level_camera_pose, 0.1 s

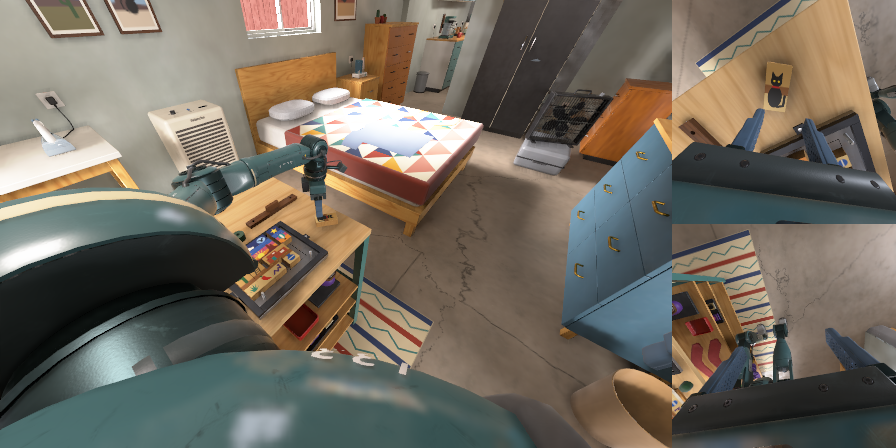R 374 253 33, 0 100 0, 77 0 -64, 110. L -59 484 583, 1 100 -1, 15 -1 -99, 54. Base. Head 39 44. Camera 572, 0 69 72, 100 0 0
R594563258500600500577500436110 L485621396501600499515499401054 B500500500 E500500

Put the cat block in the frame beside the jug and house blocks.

L486623399501600500522499402054
